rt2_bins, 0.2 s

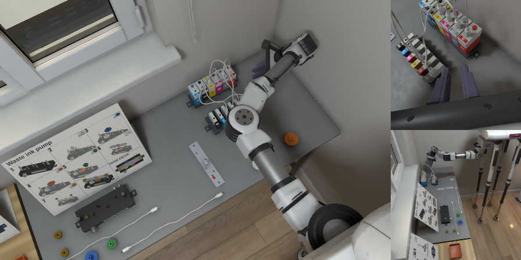R 823 -205 154, 36 52 -78, 83 -56 1, 19. Base. Camera 309 246 1245, 37 -12 -92, -49 -87 -8

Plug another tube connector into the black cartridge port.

0 96 119 134 111 139 137 212 128 128 128
